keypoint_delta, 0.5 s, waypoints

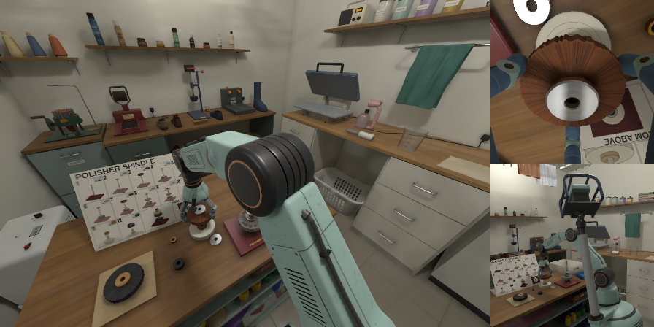R -180 516 444, 0 100 0, -94 0 34, 94, tips 0 -55 146, 47 28 146, -48 28 146. Base. Camera 613, 0 54 84, 100 0 0

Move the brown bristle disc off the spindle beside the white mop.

R500526490488500501516502491t500540490i450470478m552472479
